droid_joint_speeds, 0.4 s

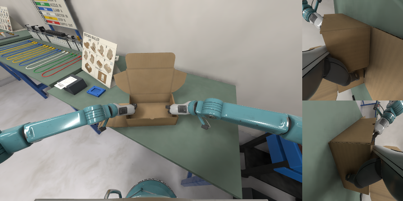R joints 69 54 -85 115 43 -28 -29, 519 -126 834, 68 3 -74, -4 100 1, 3, tips 15 39 123, 27 56 124, 4 58 124. L joints 58 51 -75 116 23 -30 -22, 533 121 831, 77 1 -63, -2 100 -1, 0, tips 14 -40 124, 21 -52 124, 3 -51 125. Torso joints 249. Base. Head 0 49. Camera 168 0 1301, 66 0 -75, 0 -100 0

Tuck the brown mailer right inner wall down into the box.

[-0.05, -0.02, 0.00, -0.04, -0.05, 0.03, 0.01, 1.00, -0.003, -0.020, 0.015, 0.001, 0.013, 0.007, 0.001, 0.009, 0.005, 0.00, 0.00, 0.00, 0.00, 0.00, 0.00, 0.00, 1.00, 0.000, 0.000, 0.000, 0.000, 0.000, 0.000, 0.000, 0.000, 0.000, 0.000, 0.000, 0.000, 0.000, 0.00, 0.00]
